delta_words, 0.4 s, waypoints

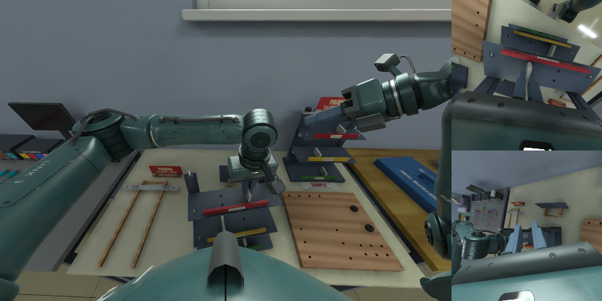R 209 191 313, -61 64 46, 79 50 35, 20. L 62 372 249, -1 100 4, -99 0 -17, 6. Base. Head 0 42. Camera 640, 0 67 74, 100 0 0

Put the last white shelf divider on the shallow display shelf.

R down 1 tipaway 0 L down 23 away 1 tipaway 0 close 6 B500500500
